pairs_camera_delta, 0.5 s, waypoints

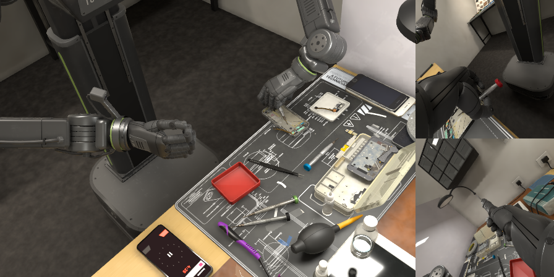R -27 -34 744, 87 -43 24, 48 62 -62, 0, tips 54 81 67, 19 49 74, 4 50 78, -10 47 74, -25 43 64. L 172 -90 1063, 2 59 80, 97 -22 14, 12, tips 14 -22 90, 14 -57 91, 5 -36 62, -8 -34 55, -18 -33 50. Base. Camera 763, -11 -65 -75

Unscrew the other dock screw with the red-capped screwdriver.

R: position x=+0 y=+0 z=+0 thumb thumb_x=+0 thumb_y=+0 thumb_z=+0 index index_x=+0 index_y=+0 index_z=+0 middle middle_x=+0 middle_y=+0 middle_z=+0 ring ring_x=+0 ring_y=+0 ring_z=-1 little little_x=+0 little_y=-1 little_z=+0 | L: position x=+0 y=+0 z=+0 grip=-4 thumb thumb_x=+0 thumb_y=+0 thumb_z=+0 index index_x=+1 index_y=+9 index_z=+0 middle middle_x=+0 middle_y=+0 middle_z=+0 ring ring_x=+0 ring_y=+0 ring_z=+0 little little_x=+0 little_y=+0 little_z=+0 | base forward=+0 left=+0 turn_left=+0.0
